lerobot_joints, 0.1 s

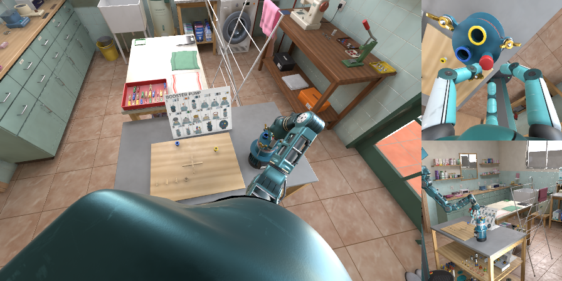R joints 5 33 87 34 -96 132, 579 20 295, 0 1 -100, -59 -81 0, 40, tips 0 -29 152, 23 13 152, -25 15 152. Torso joints 833. Base. Head 34 57. Camera 86 41 934, 45 30 -84, 56 -83 0
{"j1.pos": 5.0, "j2.pos": 33.4, "j3.pos": 87.3, "j4.pos": 34.0, "j5.pos": -96.1, "j6.pos": 132.4, "grip.pos": 27, "thumb_x.pos": 0.0, "thumb_y.pos": -29.4, "thumb_z.pos": 152.4, "index_x.pos": 23.2, "index_y.pos": 13.4, "index_z.pos": 151.6, "middle_x.pos": -25.2, "middle_y.pos": 14.5, "middle_z.pos": 152.5, "t1.pos": 833.1, "forward.pos": 0.0, "left.pos": 0.0, "turn_left.pos": 0.0, "pan.pos": 34.4, "tilt.pos": 57.2}

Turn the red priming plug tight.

{"j1.pos": 5.4, "j2.pos": 35.9, "j3.pos": 82.4, "j4.pos": 33.8, "j5.pos": -94.3, "j6.pos": 130.9, "grip.pos": 28, "thumb_x.pos": 0.0, "thumb_y.pos": -29.0, "thumb_z.pos": 152.3, "index_x.pos": 24.9, "index_y.pos": 14.8, "index_z.pos": 152.7, "middle_x.pos": -25.2, "middle_y.pos": 14.0, "middle_z.pos": 151.8, "t1.pos": 833.0, "forward.pos": 0.0, "left.pos": 0.0, "turn_left.pos": 0.0, "pan.pos": 34.3, "tilt.pos": 57.2}
